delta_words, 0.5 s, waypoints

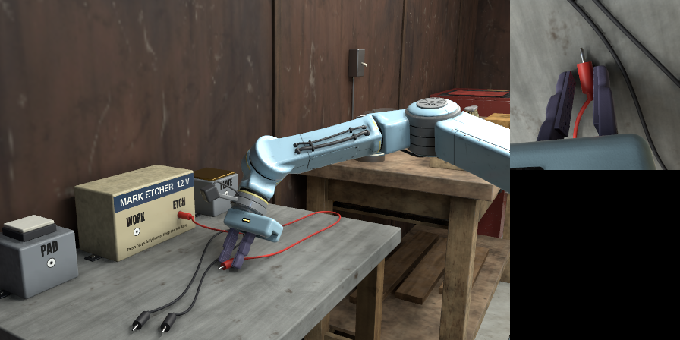R -53 356 831, -39 79 -46, -77 -1 64, 21. Base. Camera 372, 0 23 97, 100 1 0

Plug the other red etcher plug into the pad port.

R right 0 tipaway 0 close 21 B500500500
